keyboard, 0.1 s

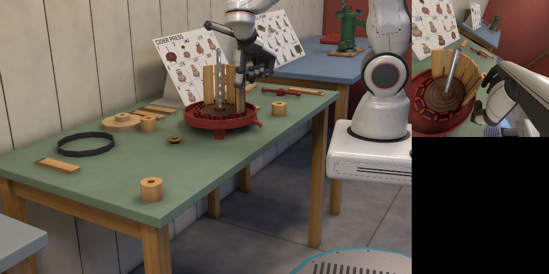R 122 390 1544, -10 99 10, 55 -3 84, 28, tips 23 33 154, 23 101 157, 9 62 105, -14 57 94, -30 56 84. Base. Camera 1302, -1 34 94, 100 3 0

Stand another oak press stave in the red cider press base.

> d4 r4 s3 x1
